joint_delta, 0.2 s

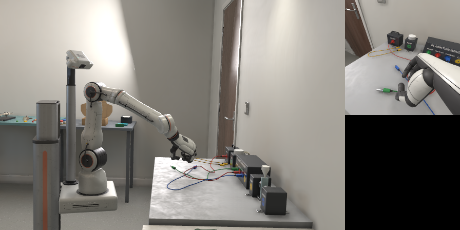R joints 32 -5 120 33 64 -63, 528 -75 62, -1 49 -87, 100 -5 -4, 10, tips 24 45 155, 25 89 157, 9 62 105, -14 57 94, -30 56 85. Torso joints 299. Base. Camera 13 -1872 507, 24 96 -11, 97 -24 3

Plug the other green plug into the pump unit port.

R506522493477578400501t499499500i500500500m500500500r500500500l500500500 B500500500
